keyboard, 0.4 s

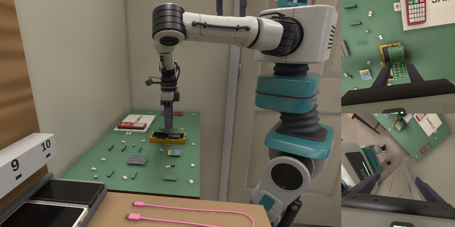R 263 -116 1026, 10 99 6, -47 -1 89, 128. L -9 340 866, 0 100 1, 13 -1 99, 53. Base. Camera 388, 0 30 95, 100 0 0

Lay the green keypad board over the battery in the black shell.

L> a1 f3 s16 x3
